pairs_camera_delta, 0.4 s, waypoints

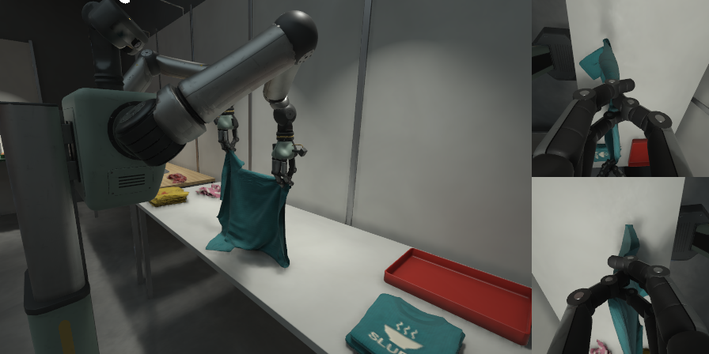R 71 16 906, 4 96 26, -74 20 -64, 0, tips 0 1 141, 23 -6 142, 0 16 149, -23 -6 142. L -158 -126 1131, 4 96 27, 74 -21 64, 0, tips 0 -2 142, 23 8 141, 0 -16 149, -23 7 141. Base. Camera 533, 1 -98 -22

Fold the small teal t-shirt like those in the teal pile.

R: position x=+30 y=+34 z=+35 rotation rx=+1.7 ry=+0.4 rz=-1.9 thumb thumb_x=+0 thumb_y=+12 thumb_z=-7 index index_x=+0 index_y=+0 index_z=+0 middle middle_x=+0 middle_y=-23 middle_z=-9 ring ring_x=+0 ring_y=-1 ring_z=-1 | L: position x=+30 y=+35 z=+35 rotation rx=+1.3 ry=+0.6 rz=-2.1 thumb thumb_x=+0 thumb_y=-15 thumb_z=-10 index index_x=+0 index_y=+0 index_z=-1 middle middle_x=+0 middle_y=+21 middle_z=-8 ring ring_x=+0 ring_y=-1 ring_z=+0 | base forward=+0 left=+0 turn_left=+0.0
